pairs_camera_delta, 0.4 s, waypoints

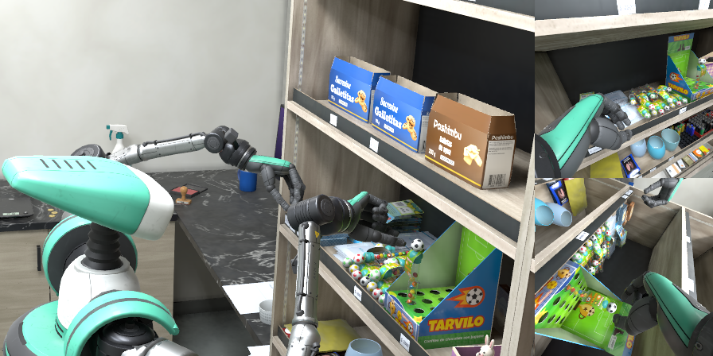R 235 109 1560, 92 35 20, -10 -30 95, 17, tips 15 24 124, 15 70 125, 6 43 74, -10 40 66, -21 39 60. L 51 58 1895, 32 93 -19, -94 30 -14, 5, tips 15 -37 125, 21 -57 125, 4 -57 125, -13 -57 122, -28 -60 109. Base. Camera 745, 5 -95 -30

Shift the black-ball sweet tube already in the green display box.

R: position x=+28 y=+6 z=+7 rotation rx=+0.2 ry=+0.2 rz=+0.0 grip=+1 thumb thumb_x=+0 thumb_y=+0 thumb_z=+0 index index_x=+0 index_y=-1 index_z=+0 middle middle_x=+0 middle_y=+0 middle_z=+0 ring ring_x=+0 ring_y=+0 ring_z=+0 little little_x=+0 little_y=+0 little_z=+0 | L: position x=+0 y=+0 z=+0 grip=+1 thumb thumb_x=+0 thumb_y=+0 thumb_z=+0 index index_x=+0 index_y=+0 index_z=+0 middle middle_x=+0 middle_y=+0 middle_z=+0 ring ring_x=+0 ring_y=+0 ring_z=+0 little little_x=+0 little_y=+0 little_z=+0 | base forward=+0 left=+0 turn_left=+0.0
